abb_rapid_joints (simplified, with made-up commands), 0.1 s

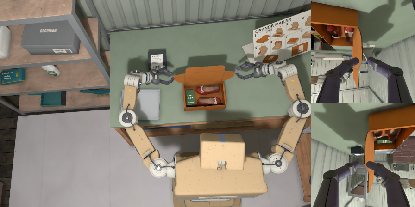R joints 102 36 -93 54 -51 49 -35, 581 -187 985, 22 82 -53, -97 26 0, 14, tips 0 -16 145, 0 15 145. L joints 101 36 -90 51 -58 49 -41, 578 203 985, 22 -82 -53, 97 26 0, 17, tips 0 17 146, 0 -16 146. Torso joints 388. Base. Camera -140 165 2620, 32 8 -94, -3 -100 -9
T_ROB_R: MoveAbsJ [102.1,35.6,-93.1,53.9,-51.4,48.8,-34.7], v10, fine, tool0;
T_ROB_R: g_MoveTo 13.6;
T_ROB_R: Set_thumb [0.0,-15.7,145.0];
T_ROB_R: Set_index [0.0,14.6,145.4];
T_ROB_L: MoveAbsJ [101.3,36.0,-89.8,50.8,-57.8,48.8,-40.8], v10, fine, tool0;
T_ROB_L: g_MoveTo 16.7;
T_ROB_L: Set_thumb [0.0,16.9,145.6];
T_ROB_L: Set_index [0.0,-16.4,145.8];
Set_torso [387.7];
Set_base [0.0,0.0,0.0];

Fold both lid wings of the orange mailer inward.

T_ROB_R: MoveAbsJ [100.7,34.0,-91.3,55.1,-50.5,46.6,-33.5], v150, fine, tool0;
T_ROB_R: g_MoveTo 5.4;
T_ROB_R: Set_thumb [0.0,-13.5,144.2];
T_ROB_R: Set_index [0.0,10.5,144.0];
T_ROB_L: MoveAbsJ [100.0,34.3,-88.1,52.0,-56.9,46.7,-39.6], v150, fine, tool0;
T_ROB_L: g_MoveTo 12.1;
T_ROB_L: Set_thumb [0.0,15.5,145.5];
T_ROB_L: Set_index [0.0,-14.1,145.6];
Set_base [0.0,-0.2,0.0];
